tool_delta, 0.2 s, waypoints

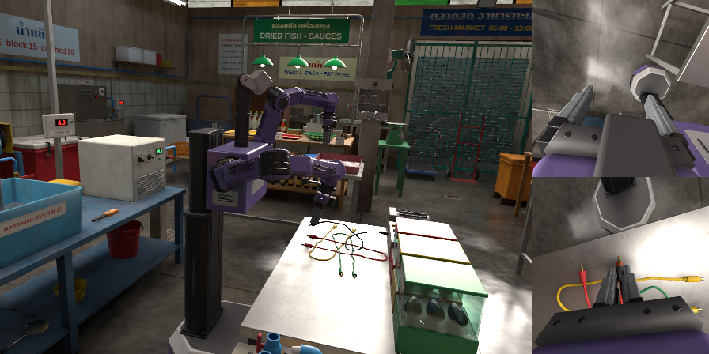R 215 480 1377, -23 97 8, 36 1 93, 13. L 328 244 1936, 0 100 0, -25 0 -97, 94. Base. Camera 1357, 1 22 97, 100 -5 0

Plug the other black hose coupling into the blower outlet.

R480543481494498523487 L501500500 B500500500
